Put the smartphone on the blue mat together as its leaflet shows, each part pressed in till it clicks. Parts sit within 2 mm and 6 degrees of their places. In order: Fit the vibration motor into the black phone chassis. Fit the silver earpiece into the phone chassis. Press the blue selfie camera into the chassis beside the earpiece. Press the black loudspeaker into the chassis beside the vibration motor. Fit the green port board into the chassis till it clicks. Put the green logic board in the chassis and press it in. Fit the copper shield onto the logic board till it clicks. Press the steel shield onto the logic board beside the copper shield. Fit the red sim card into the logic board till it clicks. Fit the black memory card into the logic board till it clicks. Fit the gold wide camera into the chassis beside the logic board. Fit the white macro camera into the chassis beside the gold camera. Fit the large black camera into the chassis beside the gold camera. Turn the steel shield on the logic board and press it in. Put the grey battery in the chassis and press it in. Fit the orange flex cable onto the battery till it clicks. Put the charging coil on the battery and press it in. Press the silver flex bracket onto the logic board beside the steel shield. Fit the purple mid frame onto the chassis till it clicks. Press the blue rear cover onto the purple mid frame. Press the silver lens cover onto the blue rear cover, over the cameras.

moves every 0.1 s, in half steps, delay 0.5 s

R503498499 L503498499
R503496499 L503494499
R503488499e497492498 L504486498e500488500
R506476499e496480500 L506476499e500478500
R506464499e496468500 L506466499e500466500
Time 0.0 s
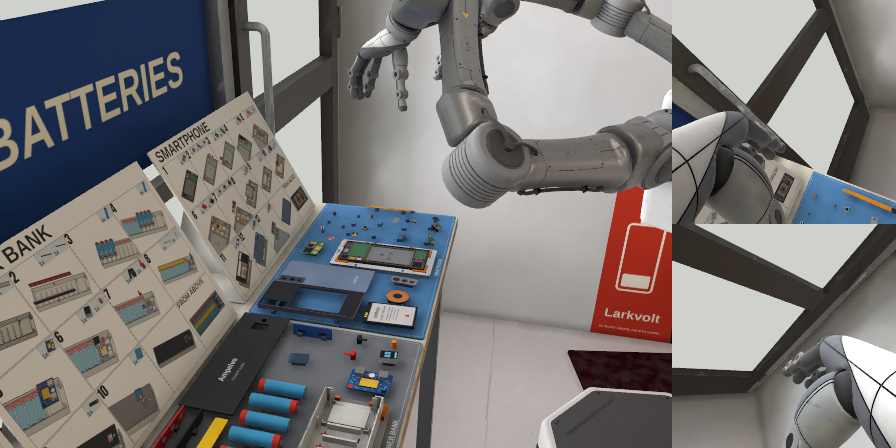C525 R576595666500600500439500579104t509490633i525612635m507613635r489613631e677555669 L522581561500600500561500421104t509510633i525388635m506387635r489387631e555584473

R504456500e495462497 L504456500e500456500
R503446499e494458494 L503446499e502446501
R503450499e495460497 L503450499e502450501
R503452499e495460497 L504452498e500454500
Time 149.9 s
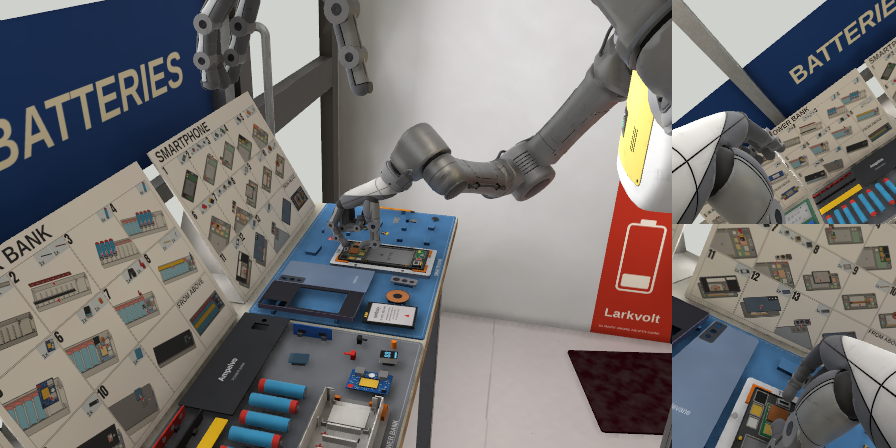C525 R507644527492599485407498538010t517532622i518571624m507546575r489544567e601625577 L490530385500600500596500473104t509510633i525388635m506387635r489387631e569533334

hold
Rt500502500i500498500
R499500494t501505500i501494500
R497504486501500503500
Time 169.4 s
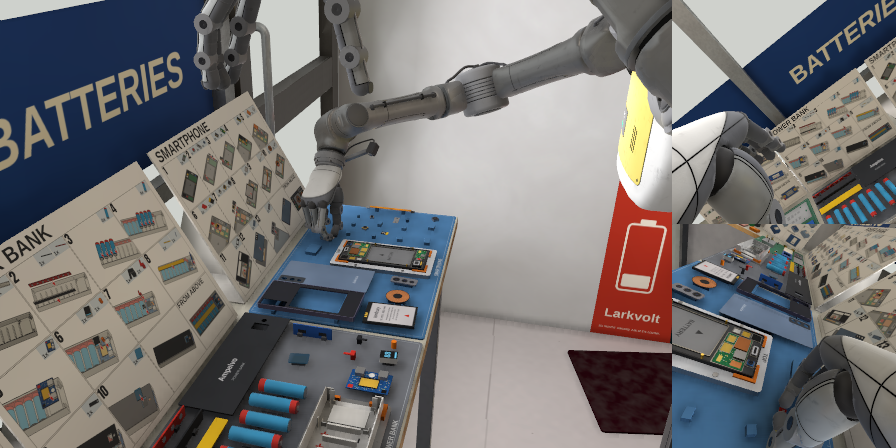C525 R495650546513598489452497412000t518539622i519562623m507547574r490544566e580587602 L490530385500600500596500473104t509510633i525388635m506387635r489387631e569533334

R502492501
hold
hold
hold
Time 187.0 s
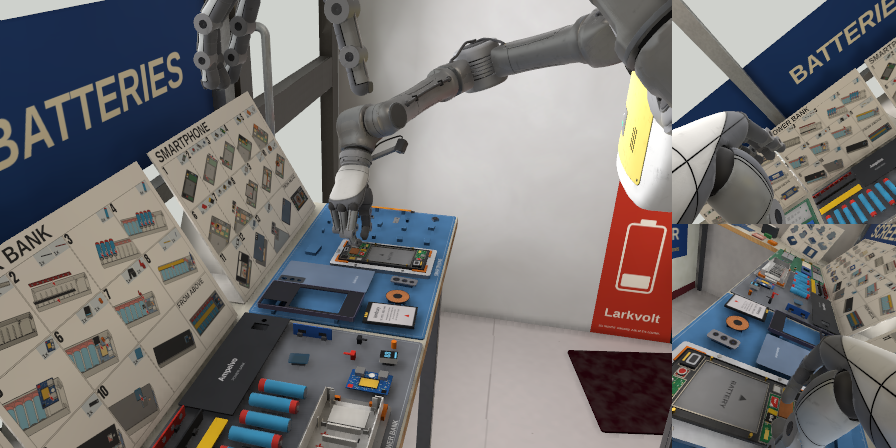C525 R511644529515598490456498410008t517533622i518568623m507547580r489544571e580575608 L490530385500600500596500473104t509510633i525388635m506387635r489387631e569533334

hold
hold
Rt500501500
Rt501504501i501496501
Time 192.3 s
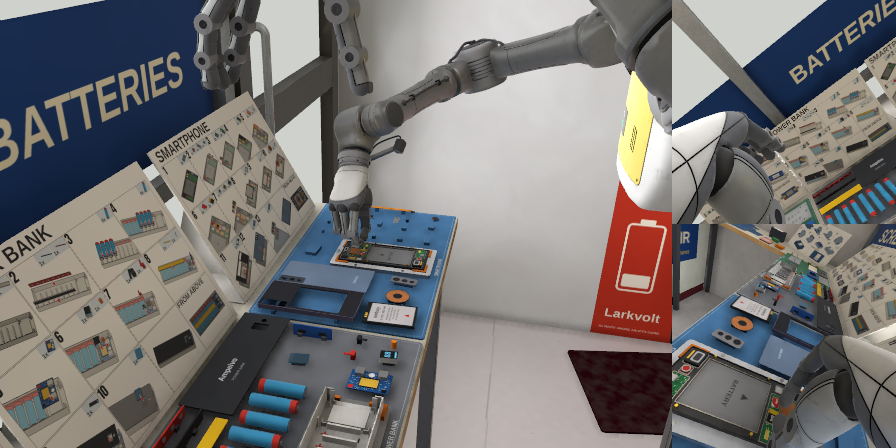C525 R511644528515598491462497408001t518538622i519563624m506547580r489543571e580576608 L490530385500600500596500473104t509510633i525388635m506387635r489387631e569533334

R502508501m500500496
Ri500498500m500500497r500500497
Rm500500497r500501497
hold
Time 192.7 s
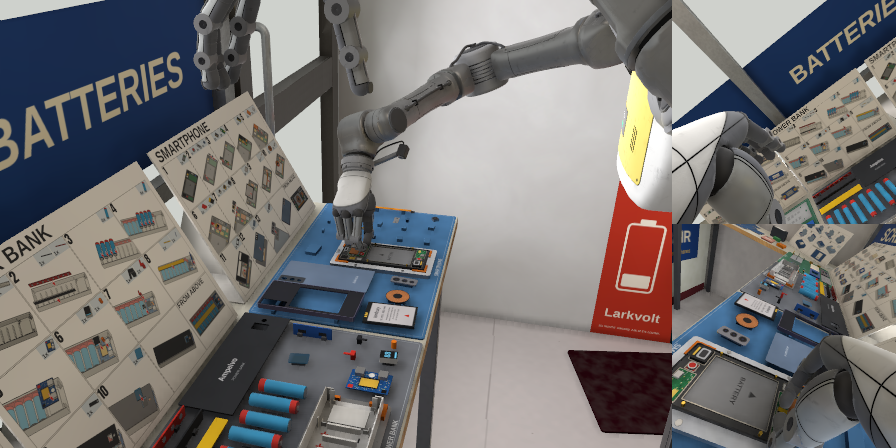C525 R512646528515598491462497408000t518539622i519562623m507547580r489543572e580577607 L490530385500600500596500473104t509510633i525388635m506387635r489387631e569533334

Rt500501500m500501498
hold
hold
R503498502t500499501i500502501m500500501r500500501
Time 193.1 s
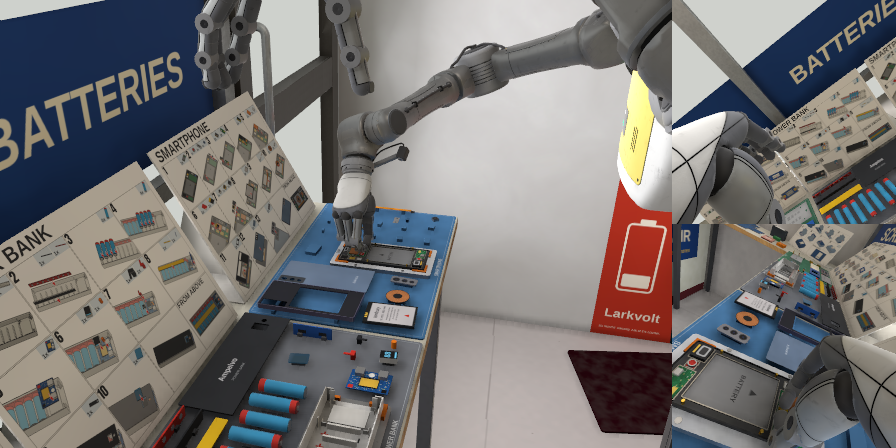C525 R512647528515598491462497408000t518541621i519560622m507547576r489544568e580577607 L490530385500600500596500473104t509510633i525388635m506387635r489387631e569533334

R503490502500502500500t499497501i499504501m500500502r500499503
R502480511500504500500t499494501i499507501r500499505e503484509
R503472525499510502500m500500502e511478519
R501476550499520502500m500500502
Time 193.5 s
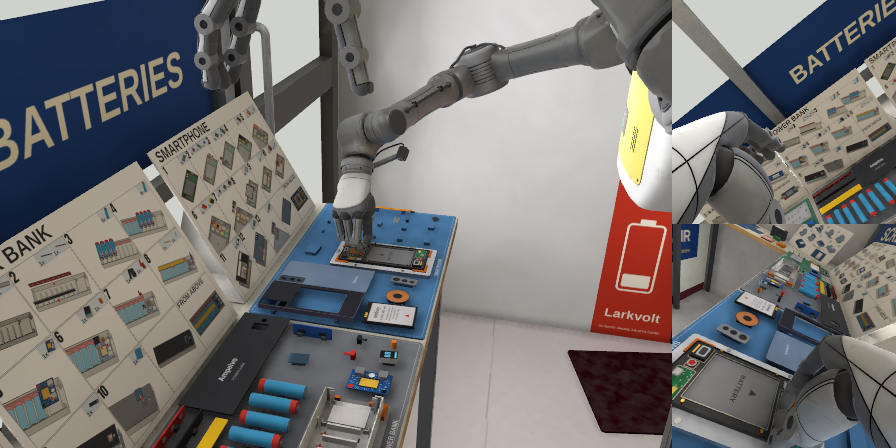C525 R512647528515598491462497408000t518541621i519559622m507548574r489544566e580577607 L490530385500600500596500473104t509510633i525388635m506387635r489387631e569533334

R501486572500528500500m500500502
R500494585498534499500m500500502
R500500588500536500500m500500502
R500500585500534500500m500500502
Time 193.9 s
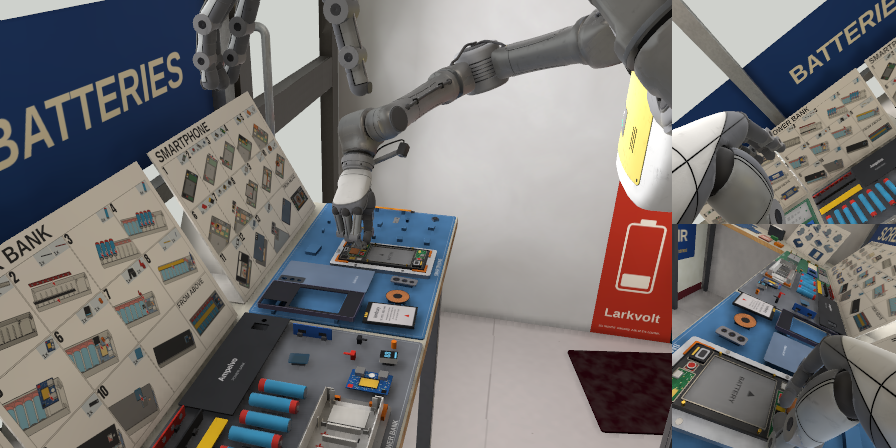C525 R512645529515598490460497408002t518538622i519564623m507548575r489543570e580576608 L490530385500600500596500473104t509510633i525388635m506387635r489387631e569533334

R500500578499530502500m500500502
R499506561499524502500
R502508542500516500500
R500504522502508501500
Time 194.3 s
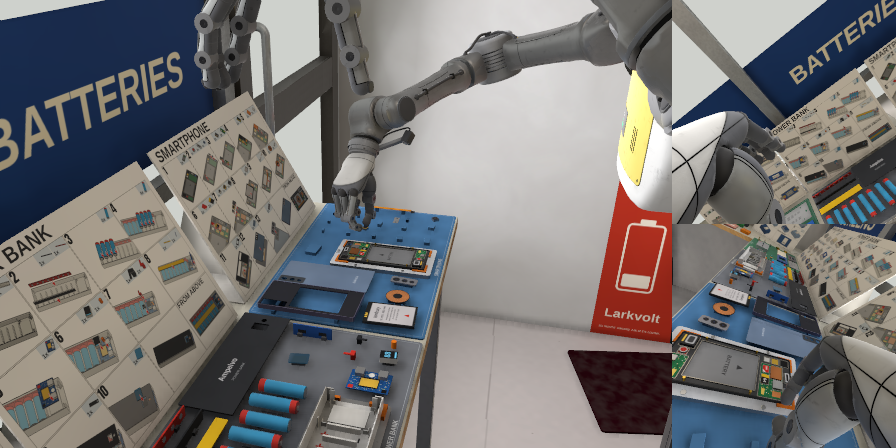C525 R511642547512598487439497421005t517536622i518566623m507547578r489543571e592572617 L490530385500600500596500473104t509510633i525388635m506387635r489387631e569533334

hold
hold
R503500499500500500500
hold
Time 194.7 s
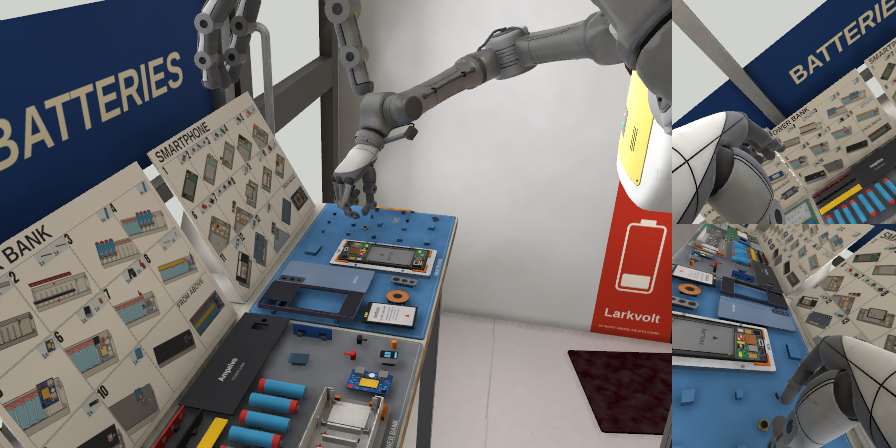C525 R511643559509598484426496433005t517536622i518566623m507547580r489543571e599571621 L490530385500600500596500473104t509510633i525388635m506387635r489387631e569533334

hold
R512506493
R517512485500498500500e499506497
R518516483500496500500e498506496
R514516485e498508496
R510516492
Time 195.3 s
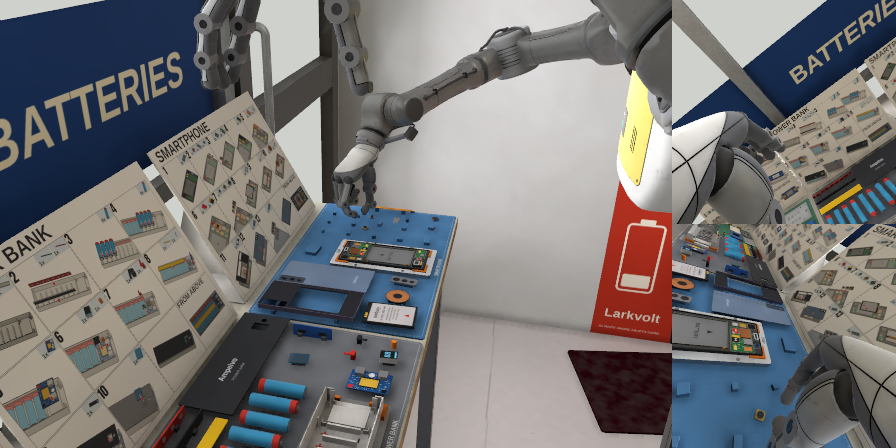C525 R510644561509598485425496434005t517536622i518566623m507547580r489543571e600571622 L490530385500600500596500473104t509510633i525388635m506387635r489387631e569533334

R506512499
R503508502
R502508501
hold
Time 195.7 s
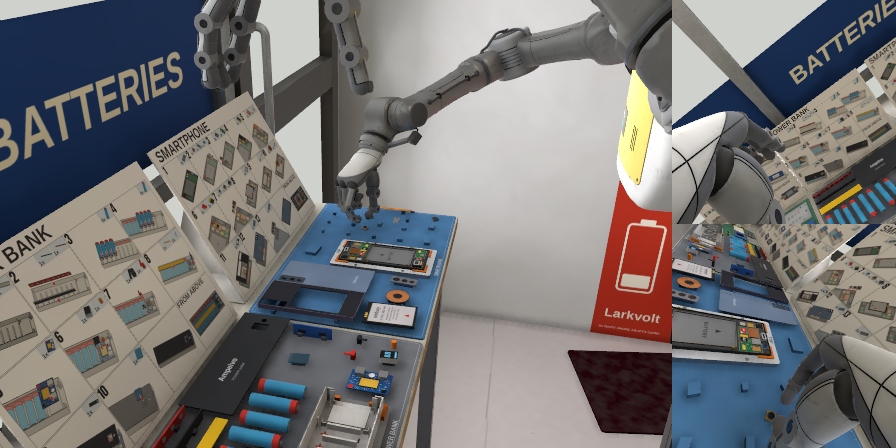C525 R513646558509598485426497433005t517536622i518566623m507547580r489543571e601571621 L490530385500600500596500473104t509510633i525388635m506387635r489387631e569533334

hold
Rt500501500i500499500
Rt501504500i501496500
hold
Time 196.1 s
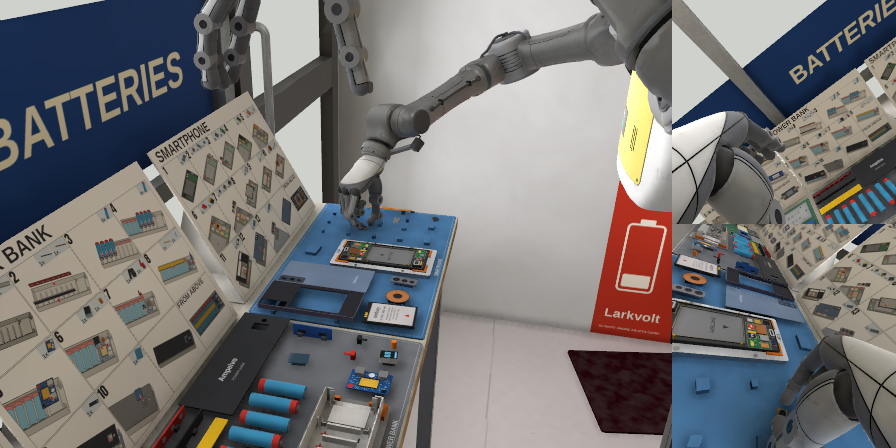C525 R514649557509598485426496433005t517536622i518566623m507547580r489543571e601573621 L490530385500600500596500473104t509510633i525388635m506387635r489387631e569533334

Rt500504500i500495500
Rt501504500i500496500
Rt501504500i500496500
Rt500501500i500499500
Rt500504499i501496498m500500498r500500499
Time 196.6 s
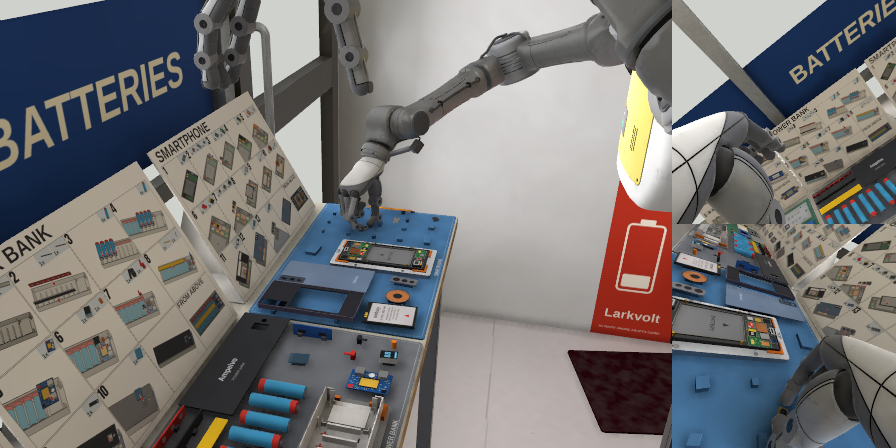C525 R513650557509598485426496433002t518538622i519564624m507547580r489543571e601573621 L490530385500600500596500473104t509510633i525388635m506387635r489387631e569533334

Rt500504498i501495497m500500496r500500497
Rt501506498i501494497
Rm500500497r500500497
Rm500500497r500500497
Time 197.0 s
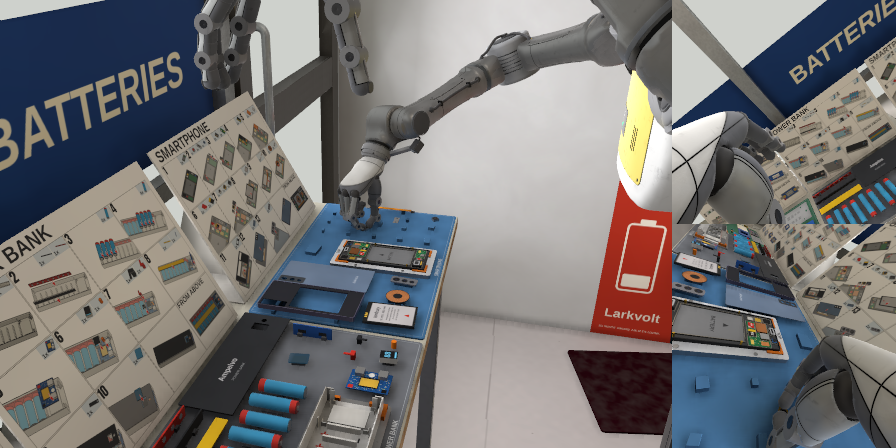C525 R513650557509598485426496433000t518540623i519561624m507547580r489543571e601573621 L490530385500600500596500473104t509510633i525388635m506387635r489387631e569533334

R503496502t501507497i501494497m500500497r500500497
R503494502t501507497m500500497r500500497
R503490499t501507497m500500497r500501497
R503488499
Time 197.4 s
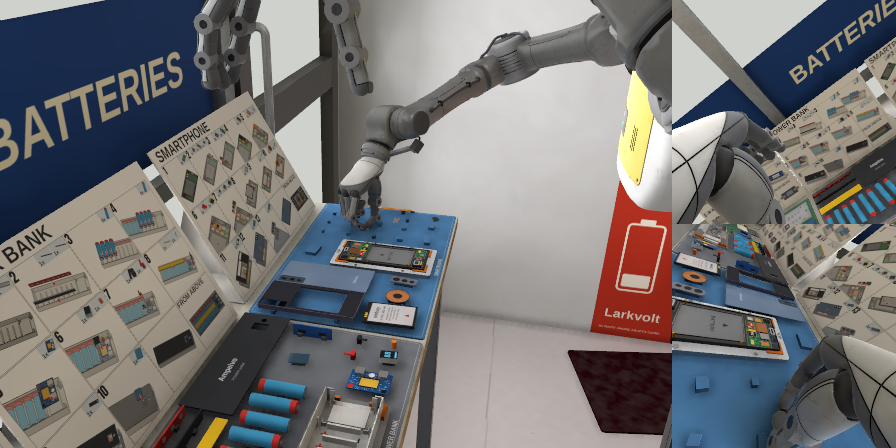C525 R513650557509598485426496433000t518540623i519561624m507547576r489544568e601573621 L490530385500600500596500473104t509510633i525388635m506387635r489387631e569533334

R502484501t501507498m500500497r500501497
R502482501
R503484499t501507498m500501497r500501498
R503490499
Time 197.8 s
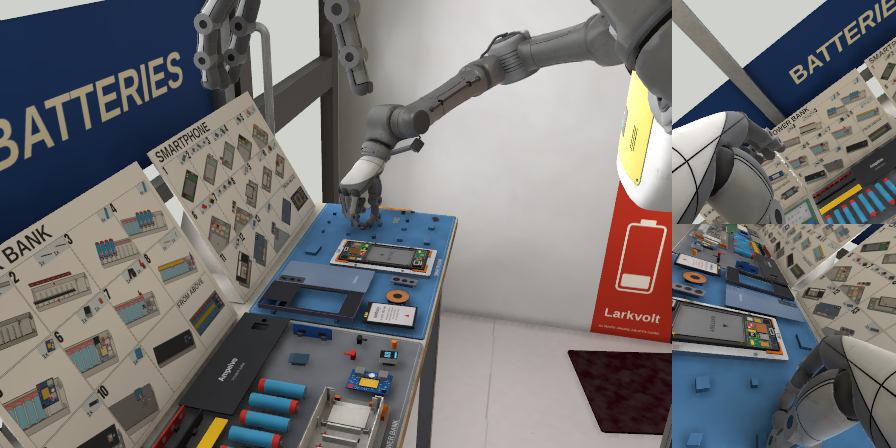C525 R514649557509598485426497433000t518540622i519561624m507547573r489544565e601573621 L490530385500600500596500473104t509510633i525388635m506387635r489387631e569533334

hold
Rt501507497r500501499
R502498501
R501498498
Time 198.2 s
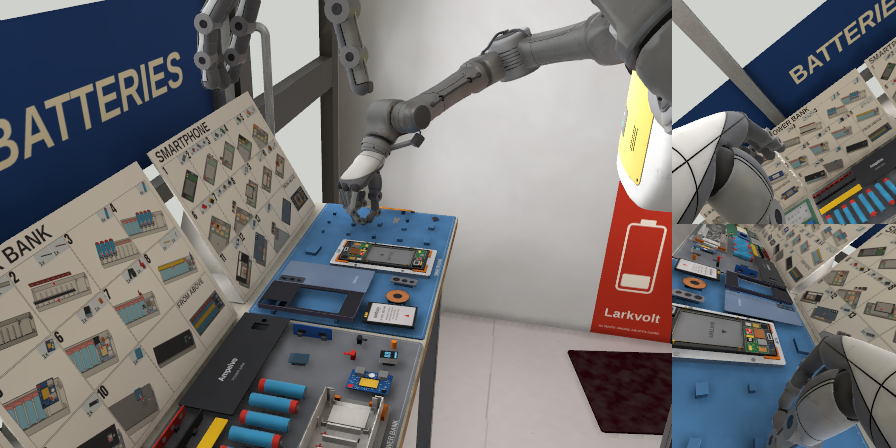C525 R514646557509598485426496433000t518540623i519561624m507548569r489545561e601572622 L490530385500600500596500473104t509510633i525388635m506387635r489387631e569533334

R499492490500508500500
R499488480500518500500
R497490467500528500500
R496494462500534500500
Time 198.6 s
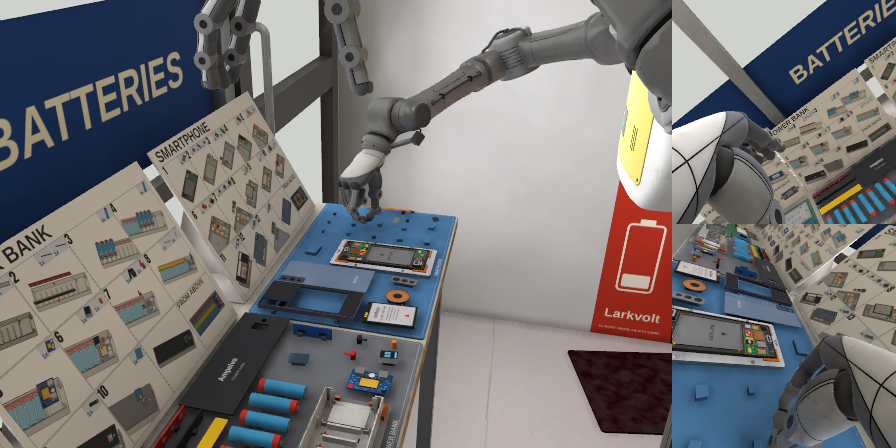C525 R514645557509598485426496433000t518540623i519561624m507548568r489546560e601571622 L490530385500600500596500473104t509510633i525388635m506387635r489387631e569533334

R495498459499536502500
R494500458499536502500
R494500458499536502500
R494500458502538501500
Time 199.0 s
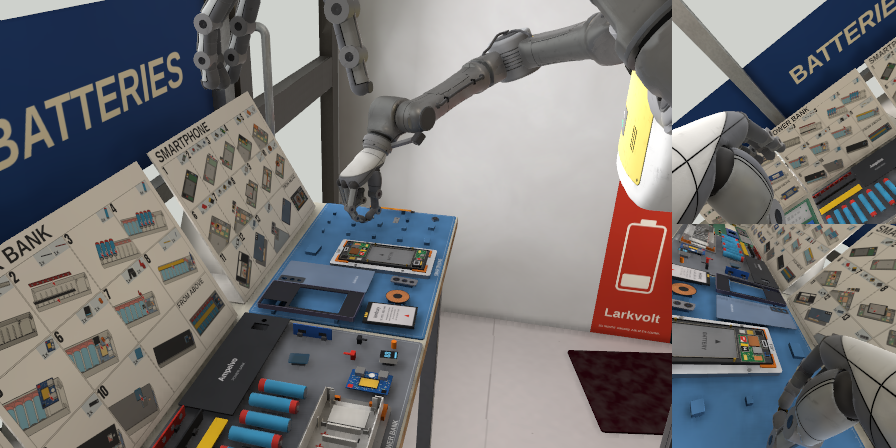C525 R513644554508598484420497440000t518540623i519561624m507548568r489546560e602572622 L490530385500600500596500473104t509510633i525388635m506387635r489387631e569533334

R495500459502538501500
R495500456502536501500
R494500458501536503500
R494500458500536500500
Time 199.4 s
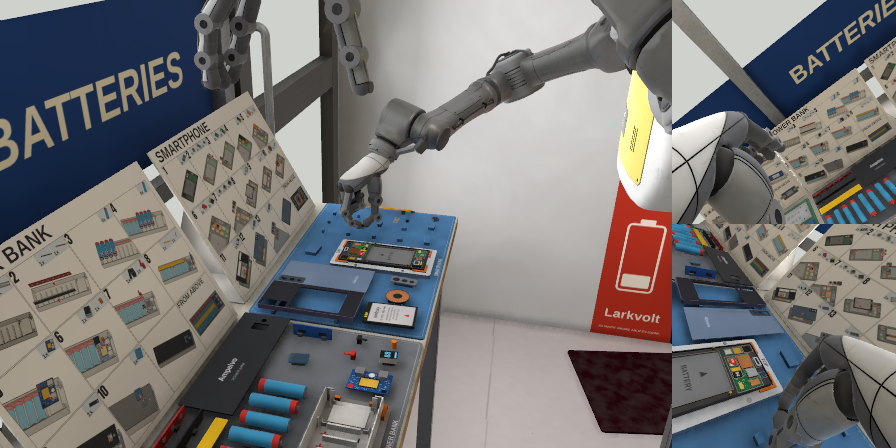C525 R511643544503598482406497465000t518540623i519561624m507548568r489546560e603587616 L490530385500600500596500473104t509510633i525388635m506387635r489387631e569533334

R495500459500536500500e475548443
R495500459502538501500e472546439
R497502457502538501500
R495502456502536501500
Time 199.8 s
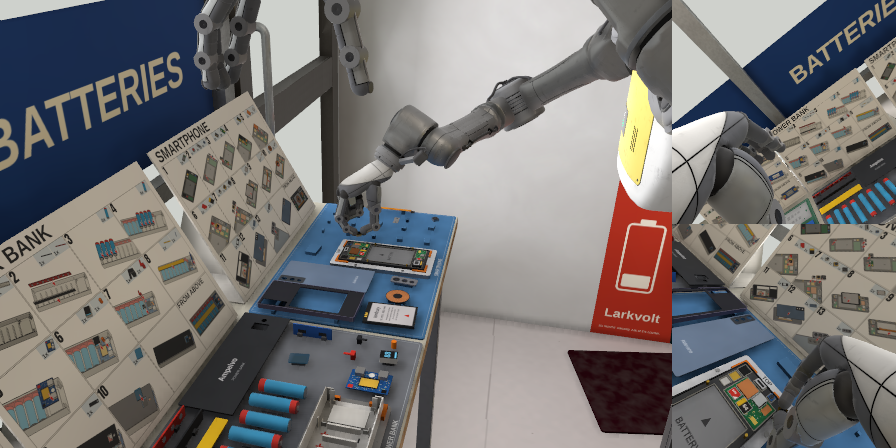C525 R509643536499598482401496488000t518541622i519561624m507548568r489546560e602597609 L490530385500600500596500473104t509510633i525388635m506387635r489387631e569533334

R494504461503532499500
R497506467503528499500
R499508480500518500500
R500510493
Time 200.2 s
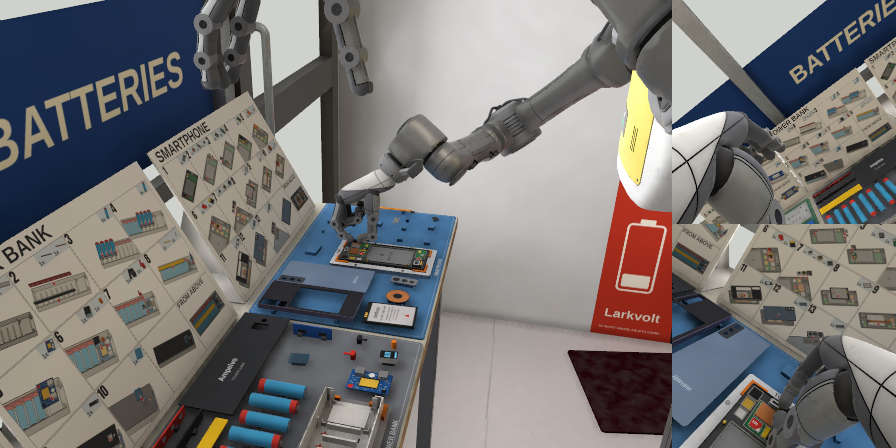C525 R507643528493598483401496515000t518541622i519561624m507548568r489546560e598608598 L490530385500600500596500473104t509510633i525388635m506387635r489387631e569533334

R502510501
R503508502
hold
hold
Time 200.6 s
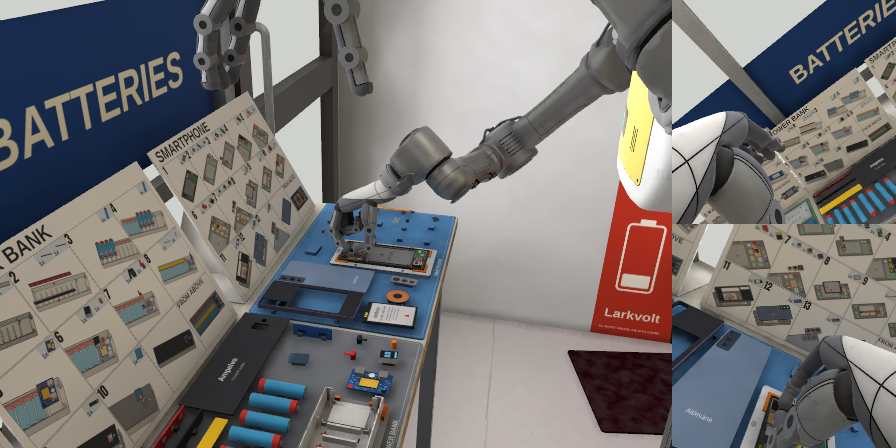C525 R505644520490598485407496537000t518541622i519561624m507548568r489546560e593616584 L490530385500600500596500473104t509510633i525388635m506387635r489387631e569533334

R503502499
R502506501
R502508501
R503510502
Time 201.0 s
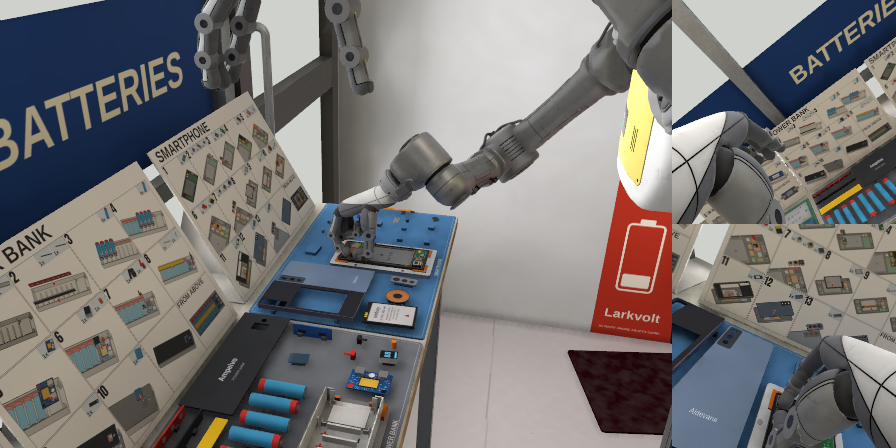C525 R505646520490598485408496538000t518541622i519561624m507548568r489546560e593617582 L490530385500600500596500473104t509510633i525388635m506387635r489387631e569533334

R503512502
R502514501501500498500
R502512501
hold
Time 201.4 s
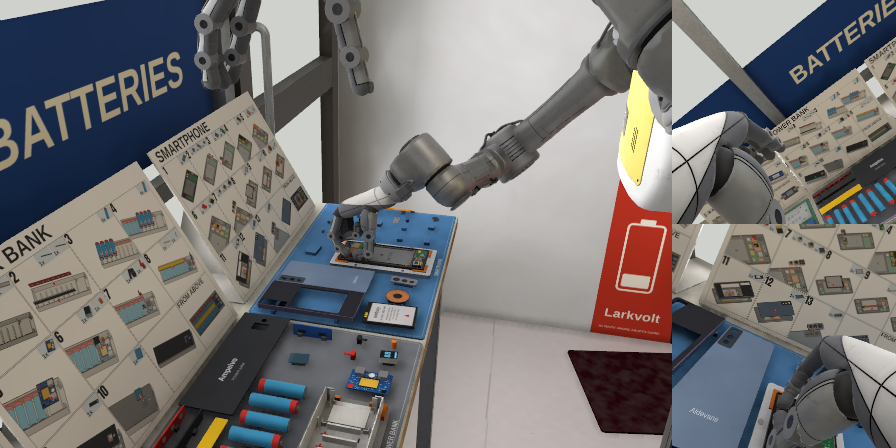C525 R505647520489598485408496538000t518541622i519561623m507548568r489546560e593617582 L490530385500600500596500473104t509510633i525388635m506387635r489387631e569533334

R502504501e496496502
R502496501t500505499i500496499e493494503
Rt500502500i500498500e496496502
Rt500500499i500500499
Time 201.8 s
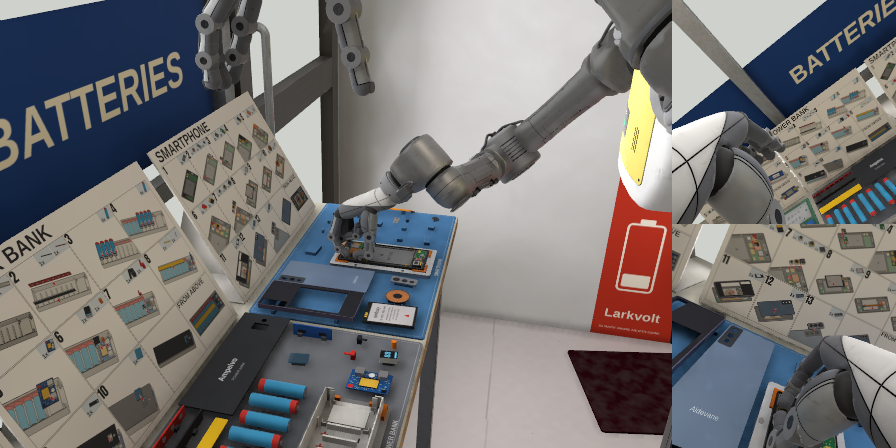C525 R505647520489598485408496538000t518540622i519561623m507548568r489546560e593618582 L490530385500600500596500473104t509510633i525388635m506387635r489387631e569533334

Rt500499499i500501499
Ri500502499
Rt500498500i500502500
Rt500497501i500504501m500499504r500499503
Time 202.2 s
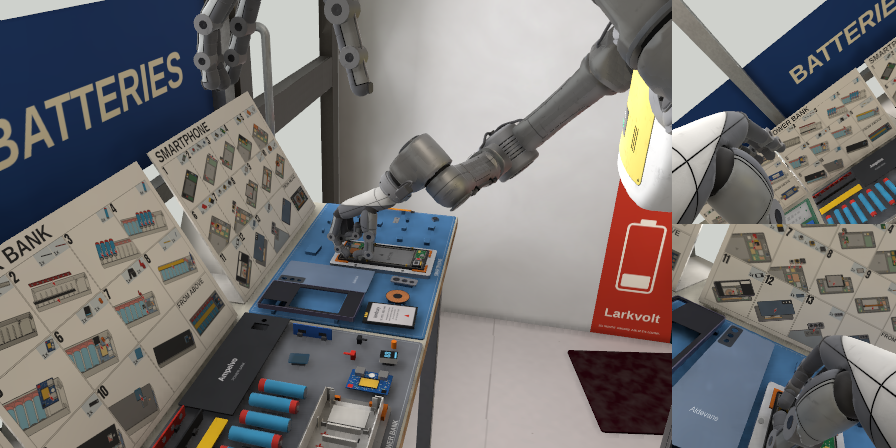C525 R505647520490598485408496538000t518540622i519561623m507548568r489546560e593617582 L490530385500600500596500473104t509510633i525388635m506387635r489387631e569533334

Rm500499506r500499506
R503496502t499498501i499503501m500500506r500499507
Rm500500507r500499506
R502494501t500499500m499500506r500499505
R502490501t500499500m500499504r500499504
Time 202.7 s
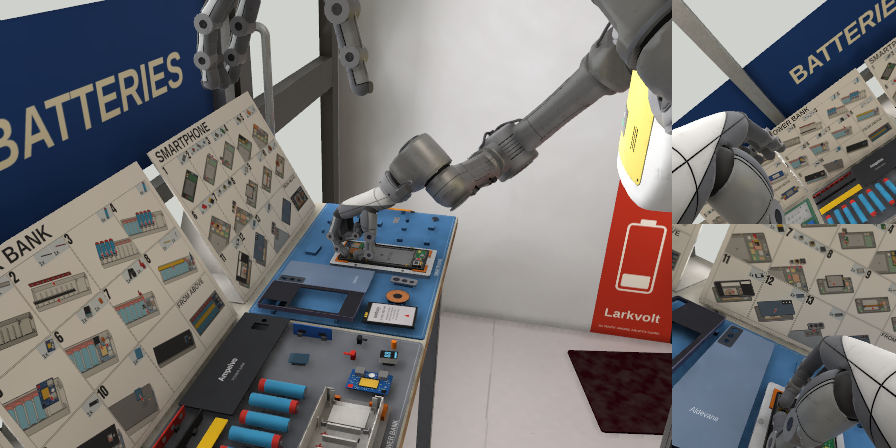C525 R505647520490598485408496538000t518539621i519562623m507548568r489546560e593617582 L490530385500600500596500473104t509510633i525388635m506387635r489387631e569533334

R503486502m500500502
R506482509m500500502r500499501
R510480518
R510486521
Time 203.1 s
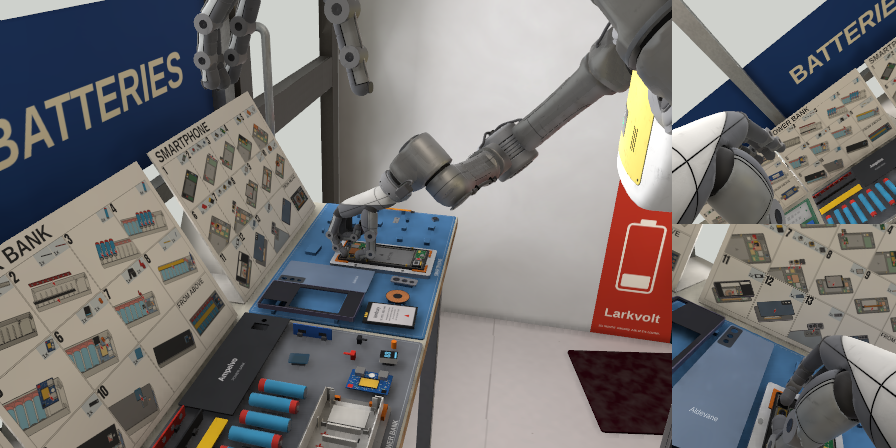C525 R505647520490598485408496538005t517536622i518566624m507548575r489545567e593617582 L490530385500600500596500473104t509510633i525388635m506387635r489387631e569533334

R510492518
R505496510
hold
hold
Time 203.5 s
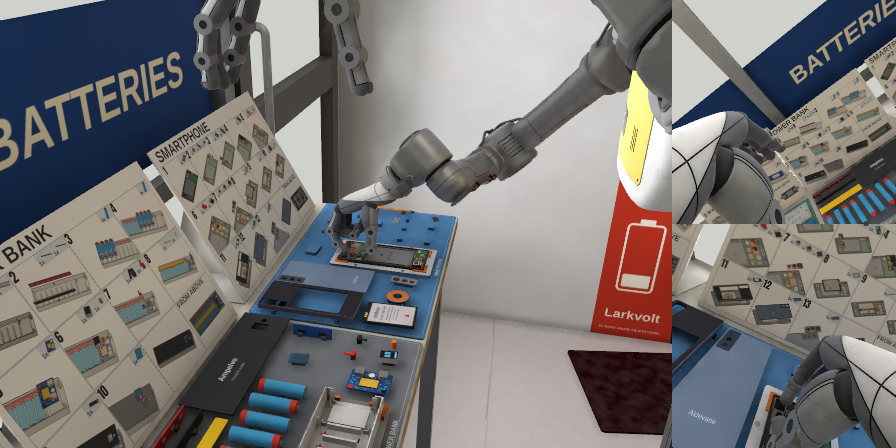C525 R506644520490598486408496538005t517535622i518567624m507547579r489544571e592616583 L490530385500600500596500473104t509510633i525388635m506387635r489387631e569533334

hold
R506498513500502500500t500499500
R510498528500506500500
R516500546500510500500e521496526
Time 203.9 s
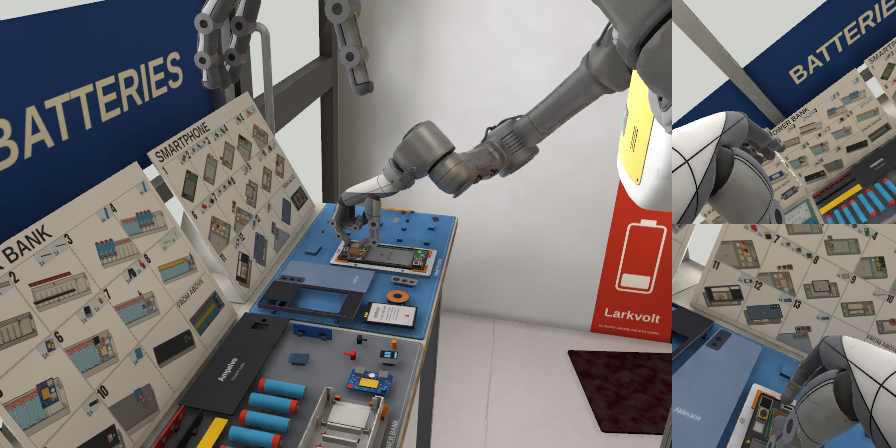C525 R507642524490598485408496538005t517535622i518567624m507547580r489543571e594615586 L490530385500600500596500473104t509510633i525388635m506387635r489387631e569533334

R519500562499512502500e530494534
R521498578499514502500e542492539
R526498588500518500500e548490540
R528498594502520501500e549486541
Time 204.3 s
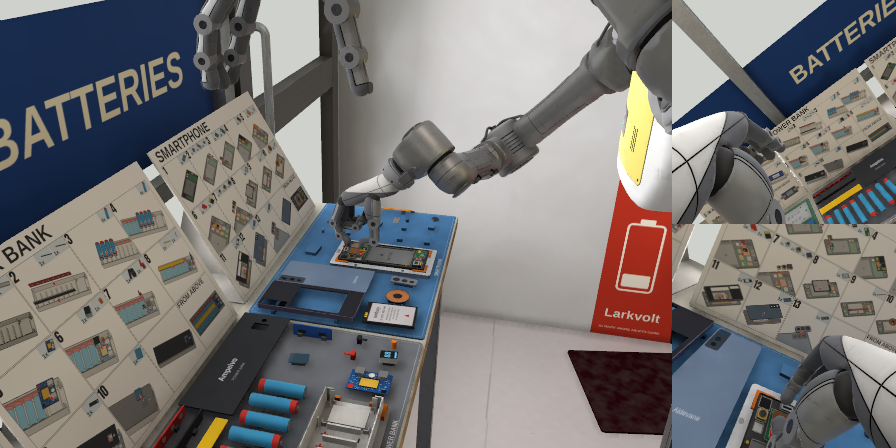C525 R507642524490598486408496538005t517535622i518567624m507547580r489543571e594615586 L490530385500600500596500473104t509510633i525388635m506387635r489387631e569533334

R528500597502520501500
R528500597500518500500
R528500594500518500500
R524500585502518501500e542482532
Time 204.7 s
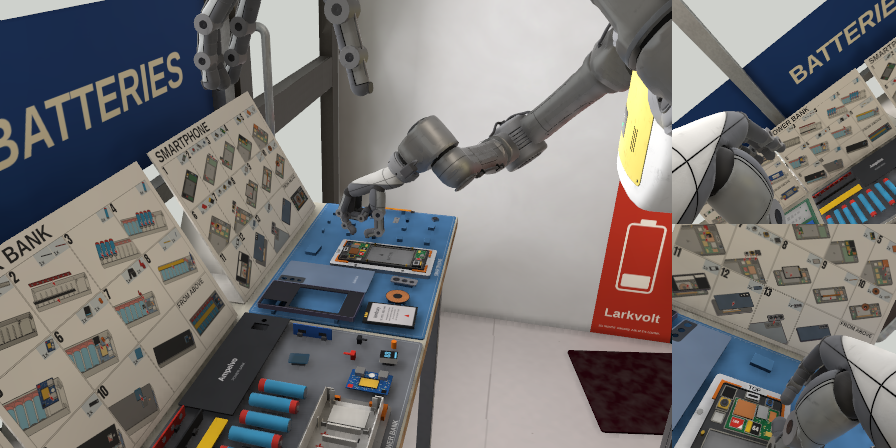C525 R510642537488598486411496546006t517534622i518567624m507547580r489543571e601614593 L490530385500600500596500473104t509510633i525388635m506387635r489387631e569533334

R522502573503516499500
R517504554501510498500
R512508536500508500500
R507506519
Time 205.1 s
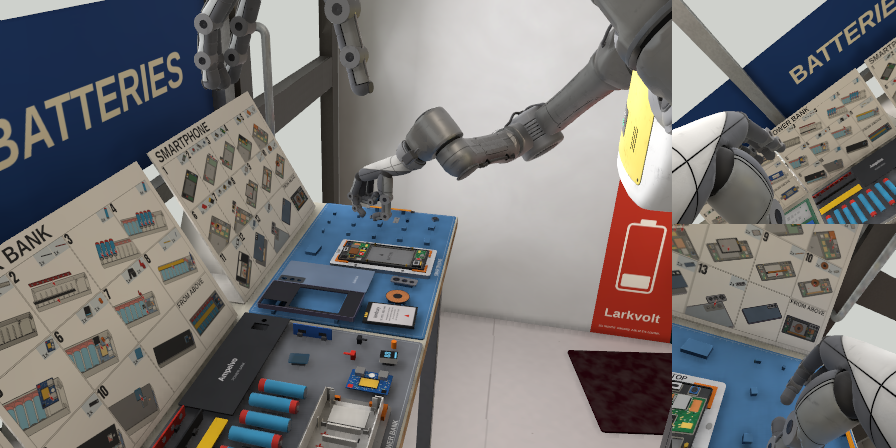C525 R516642557486598488419496558006t517534622i518567624m507547580r489543571e613611602 L490530385500600500596500473104t509510633i525388635m506387635r489387631e569533334

hold
hold
hold
R494506494
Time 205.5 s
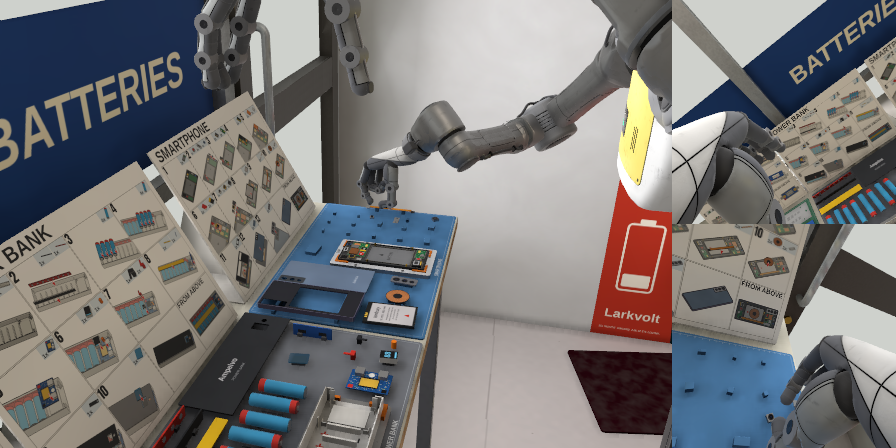C525 R520643572485598490425496566006t517534622i518567624m507547580r489543571e622608607 L490530385500600500596500473104t509510633i525388635m506387635r489387631e569533334

R487512487500498500500
R486518484
R490518486
R495514492
R501510498500500500500
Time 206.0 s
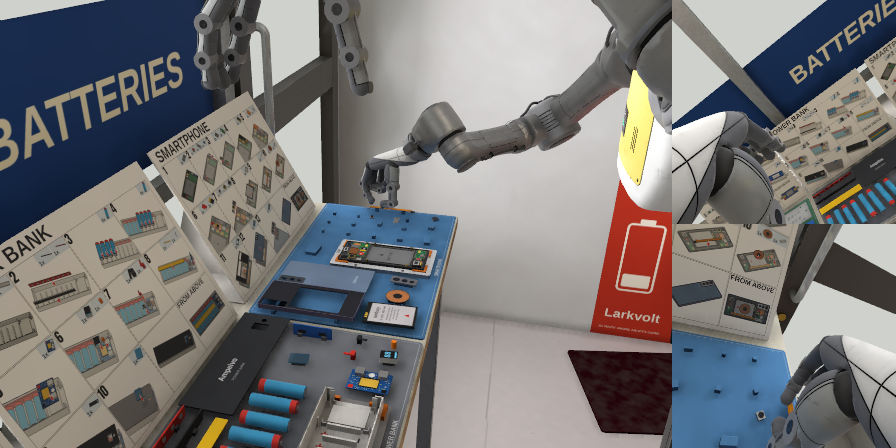C525 R521644575485598490427495568006t517534622i518567624m507547580r489543571e623608608 L490530385500600500596500473104t509510633i525388635m506387635r489387631e569533334

R503508502
R502508501
hold
hold
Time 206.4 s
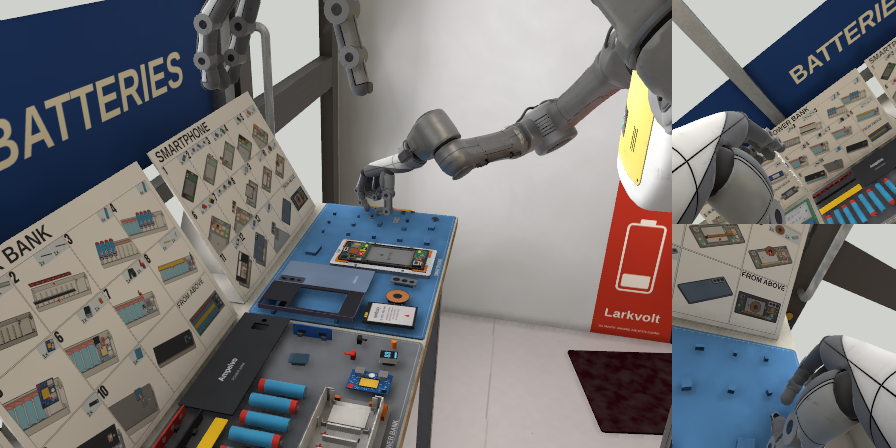C525 R518647572485598490426495567006t517534622i518567624m507547580r489543571e621611605 L490530385500600500596500473104t509510633i525388635m506387635r489387631e569533334

hold
Rt501504500i501496500
Rt501505500i501495500
R503500502t501505500i501495500
